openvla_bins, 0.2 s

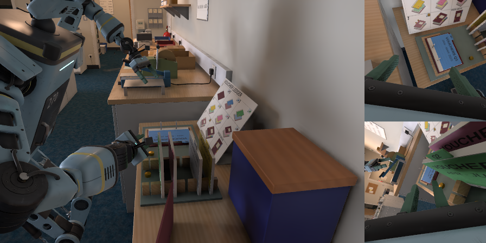R -143 74 921, 26 -16 95, 60 80 -4, 30. L -165 -227 1295, 59 80 9, -38 38 -84, 110. Base. Camera 591, 1 -91 -41

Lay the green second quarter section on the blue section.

135 129 93 108 114 89 69 128 128 128 128 128 128 255 128 128 128
